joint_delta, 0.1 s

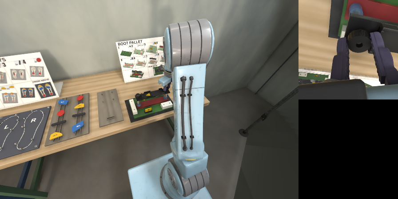R joints -1 21 -24 107 -6 63 110, 494 -138 982, 0 0 -100, -43 90 0, 26. Torso joints 460. Camera 15 158 1447, 65 -23 -73, -34 -94 0

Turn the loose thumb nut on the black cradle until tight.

R445505427509531503745474
